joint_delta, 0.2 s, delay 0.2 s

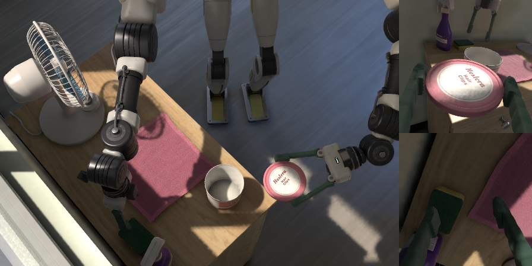R joints 95 8 6 26 11 -89 83, 807 -411 88, 7 3 -100, -97 23 -6, 84. L joints 93 19 -82 43 -19 49 -128, 775 29 136, 20 -96 -19, -98 -20 0, 117. Torso joints 451. Camera 1212 -197 1379, -43 0 -90, 7 100 -3

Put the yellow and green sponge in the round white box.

R483502587534563523549500 L500500500500500500500491
